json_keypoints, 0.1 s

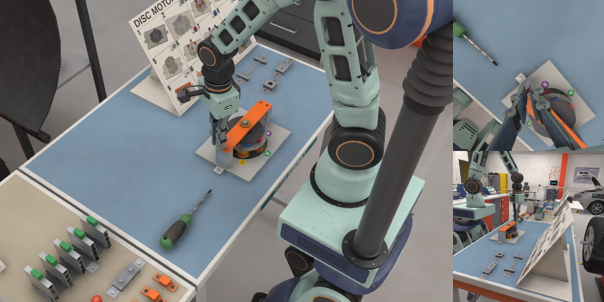R 359 13 97, -1 0 -100, 89 -45 -1, 9. Base. Camera -149 731 1039, 37 -55 -75, -82 -57 1
{"arm": {"points": [359.6, 12.7, 216.8, 345.9, 19.5, 96.9, 371.9, 6.6, 96.7]}, "base": [0.0, 0.0, 0.000]}

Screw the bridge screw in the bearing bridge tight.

{"arm": {"points": [360.0, 12.1, 216.4, 350.6, 17.5, 96.5, 368.1, 7.6, 96.3]}, "base": [-0.1, -0.2, 0.000]}
